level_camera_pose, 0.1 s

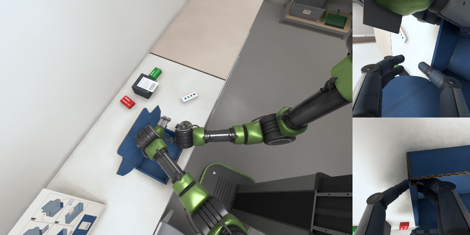R -20 864 290, -26 96 7, -43 -5 -90, 3, tips 0 -9 142, 12 12 145, -12 12 145. L -85 781 332, 30 56 77, -27 82 -50, 26, tips 0 22 146, 12 -21 147, -12 -21 146. Base. Camera 903, -4 91 42, 100 4 0
R495716322474596507457495410003t500500500i500500500m500500500 L479695333530556577473582450026t500500500i500500500m500500500 B500500500

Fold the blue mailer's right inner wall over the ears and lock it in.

R495717322474596507457495410000t500511495i500486494m500484493 L478698332530556577474583450026t500501500i500499500m500500501
